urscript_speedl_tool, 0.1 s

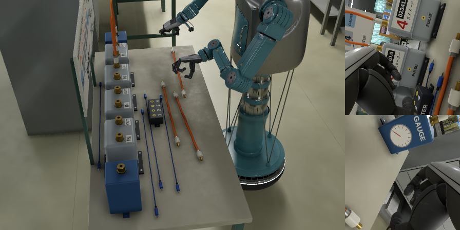R -26 1083 2061, -8 90 43, -99 -5 -9, 22, tips 17 21 106, 17 73 107, 6 44 74. L 30 1083 1630, -40 79 -46, 92 33 -22, 21, tips 17 -22 107, 16 -73 108, 6 -43 74. Base. Camera 1204, 0 63 78, 100 1 0

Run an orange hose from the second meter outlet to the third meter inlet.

speedl(in_tool([-0.004, -0.049, 0.121, 0.07, -0.30, -0.18]), a=5) # right
rq_move(197) # right
set_thumb([0.000, 0.000, 0.000]) # right
set_index([0.000, 0.000, 0.000]) # right
set_middle([0.000, 0.000, 0.000]) # right
speedl(in_tool([0.064, 0.068, 0.068, -0.50, -0.04, 0.52]), a=5) # left
rq_move(198) # left
set_thumb([0.000, 0.000, 0.000]) # left
set_index([0.000, 0.000, 0.000]) # left
set_middle([0.000, 0.000, 0.000]) # left
set_base([0.000, 0.000, 0.00])
